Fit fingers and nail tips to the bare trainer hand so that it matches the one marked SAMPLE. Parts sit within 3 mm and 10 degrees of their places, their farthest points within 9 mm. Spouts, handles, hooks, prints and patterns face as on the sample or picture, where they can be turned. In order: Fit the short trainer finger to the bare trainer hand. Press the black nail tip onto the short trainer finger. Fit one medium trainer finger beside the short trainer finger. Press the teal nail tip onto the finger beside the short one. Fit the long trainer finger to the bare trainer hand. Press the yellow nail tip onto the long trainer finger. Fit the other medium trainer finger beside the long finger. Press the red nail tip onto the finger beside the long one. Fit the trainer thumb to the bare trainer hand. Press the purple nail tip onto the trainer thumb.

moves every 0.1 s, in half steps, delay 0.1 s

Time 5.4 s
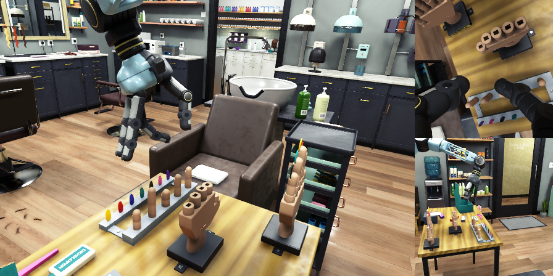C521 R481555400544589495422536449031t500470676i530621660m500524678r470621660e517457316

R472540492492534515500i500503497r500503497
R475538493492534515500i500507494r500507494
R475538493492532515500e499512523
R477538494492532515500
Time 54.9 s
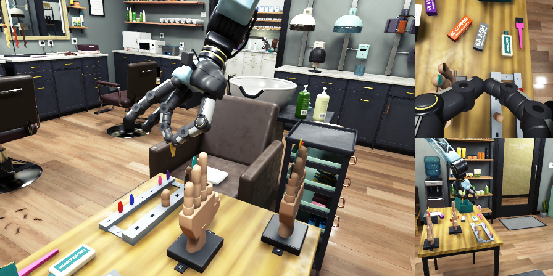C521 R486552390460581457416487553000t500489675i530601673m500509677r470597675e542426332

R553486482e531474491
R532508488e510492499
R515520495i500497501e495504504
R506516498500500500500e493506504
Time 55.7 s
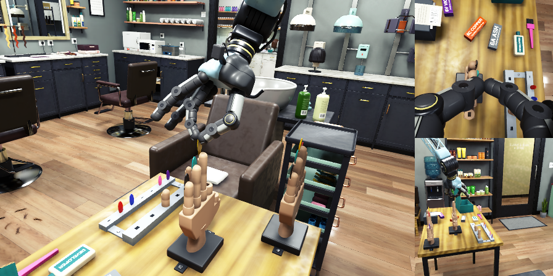C521 R498550386461581457416487553000t500489675i530596676m500509677r470594676e549420330

R504504499
R508506498
R506508498
R504508499
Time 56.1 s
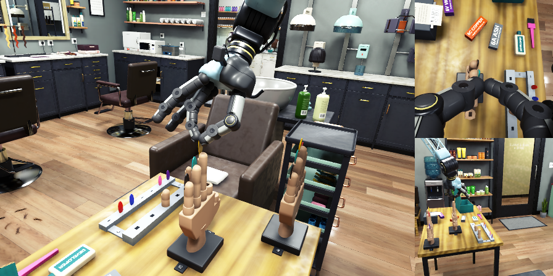C521 R499551385461581457416487553000t500489675i530594677m500509677r470594676e549420330

R502508499
R500510500
R500512500
R500516500
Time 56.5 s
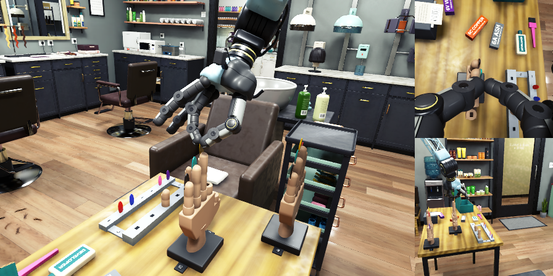C521 R499552385461581457416487553000t500490675i530594677m500509677r470594676e548420330

R500500500
hold
hold
hold
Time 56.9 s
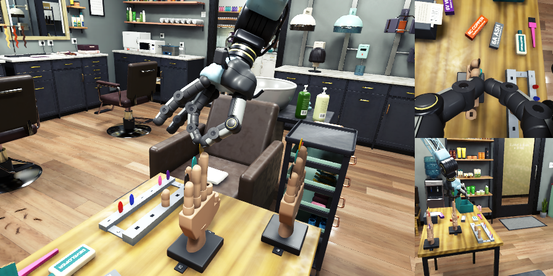C521 R499552385461581457416487553000t500490675i530594677m500509677r470594676e549420330

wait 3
R500498500
R500494500
R499494498
hold
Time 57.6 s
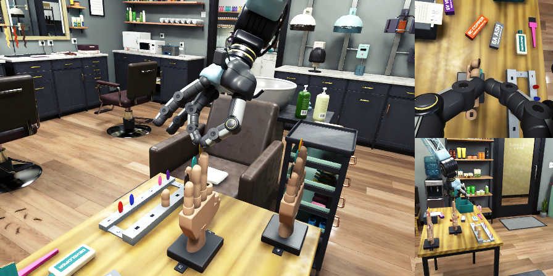C521 R499552385461581457416487553000t500490675i530594677m500509677r470594676e549420330

R499502498
R499508498
R502510499
R502512501
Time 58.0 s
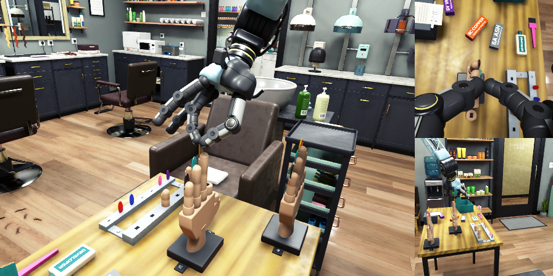C521 R499552385461581457416487553000t500490675i530594677m500509677r470594676e549420330

R501516502
R500500500500500500500
hold
hold
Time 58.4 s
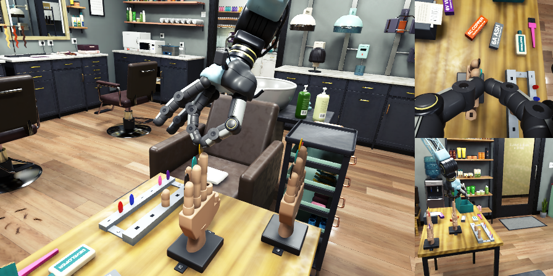C521 R499552385460581457416487553000t500490675i530594677m500509677r470594676e549420331

hold
R500500500
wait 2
R500498500
R500494500
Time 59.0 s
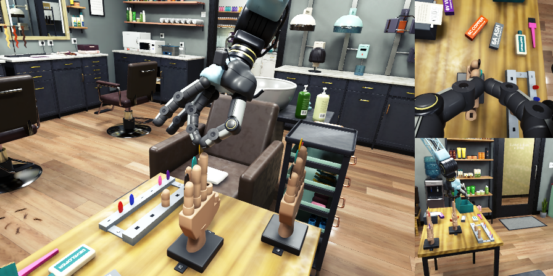C521 R499552385460581457416487553000t500490675i530594677m500509677r470594676e549420331

hold
R503496503
R503502503
R501508502
